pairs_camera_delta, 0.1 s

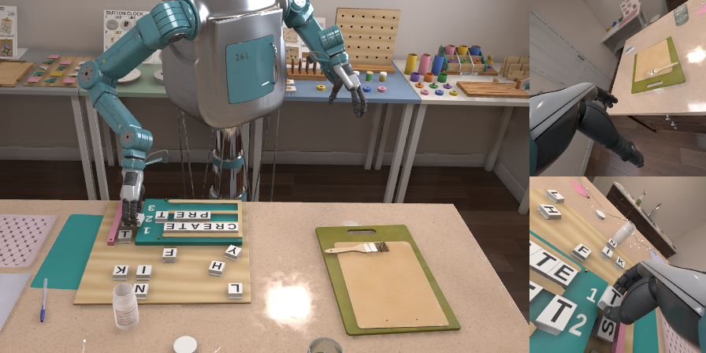R -370 116 1434, -6 84 53, -10 52 -84, 32, tips 15 23 124, 21 69 125, 4 71 125. L 257 -222 1609, -5 84 54, -67 -43 60, 96, tips 15 12 123, 21 -106 124, 4 -106 125. Base. Camera 960, 5 -84 -54

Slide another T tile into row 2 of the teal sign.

R: position x=+18 y=-18 z=+36 rotation rx=+0.9 ry=-6.4 rz=-4.6 grip=-15 thumb thumb_x=+1 thumb_y=+11 thumb_z=-2 index index_x=+0 index_y=-6 index_z=-1 middle middle_x=+0 middle_y=-4 middle_z=-1 | L: position x=+0 y=+0 z=+0 | base forward=+0 left=+0 turn_left=+0.0
